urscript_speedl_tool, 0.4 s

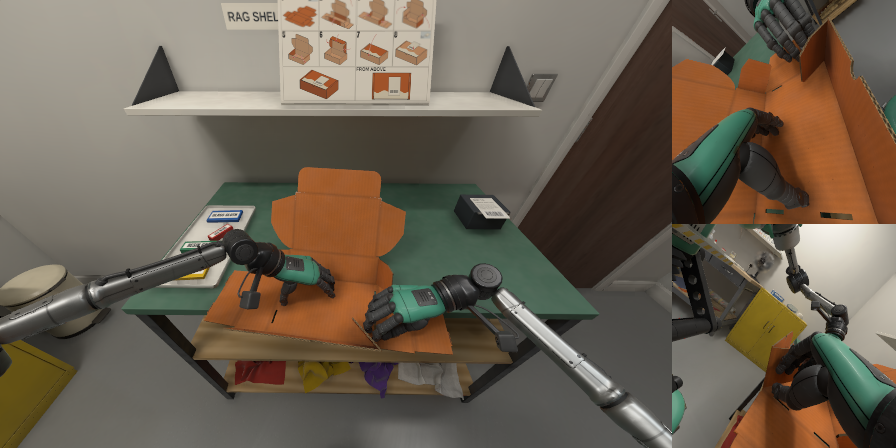R 91 460 210, -54 83 -10, -82 -55 -15, 17, tips 15 32 124, 21 59 125, 3 69 127, -13 63 122, -27 64 109. L -68 485 312, 2 100 5, -98 3 -20, 96, tips 16 11 122, 21 -106 124, 6 -97 126, -12 -107 121, -28 -105 102. Base. Head 0 33. Camera 1321, 0 63 78, 100 0 0

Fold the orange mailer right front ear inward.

speedl(in_tool([0.002, 0.000, 0.000, 0.01, 0.01, 0.01]), a=5) # right
rq_move(212) # right
set_thumb([0.000, 0.000, 0.000]) # right
set_index([0.002, 0.003, 0.001]) # right
set_middle([0.002, -0.015, -0.004]) # right
set_ring([0.000, 0.000, 0.000]) # right
set_little([0.000, 0.000, 0.000]) # right
speedl(in_tool([0.000, 0.000, 0.000, 0.00, 0.00, 0.00]), a=5) # left
rq_move(0) # left
set_thumb([0.003, -0.001, -0.001]) # left
set_index([0.000, 0.000, 0.000]) # left
set_middle([-0.003, -0.016, -0.004]) # left
set_ring([0.000, 0.000, 0.000]) # left
set_little([0.000, 0.000, 0.000]) # left
set_base([0.000, 0.000, -0.002])
set_head([0.00, 0.00])
